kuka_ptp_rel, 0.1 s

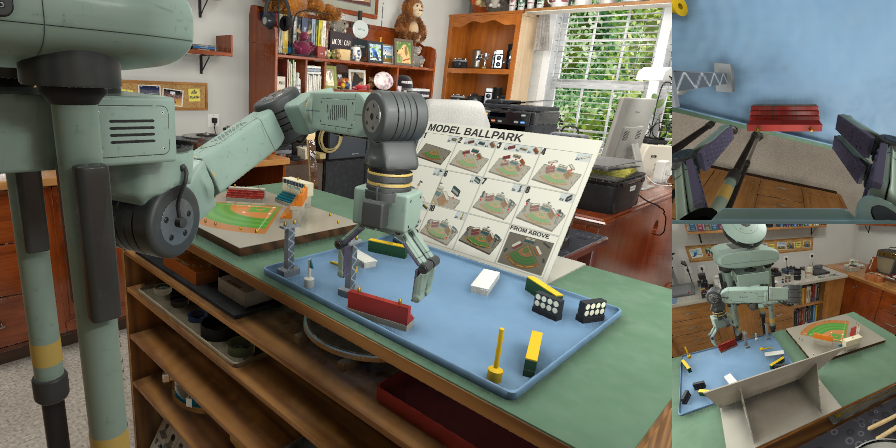R joints -23 110 71 127 63 92 -123, 466 -251 62, 0 0 -100, 26 -97 0, 116. Torso joints 607. Base. Camera -66 -699 349, 67 69 -27, 73 -68 5

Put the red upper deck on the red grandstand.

PTP_REL {A1 -0.06, A2 -0.21, A3 0.42, A4 0.26, A5 0.40, A6 -0.29, A7 -0.02}
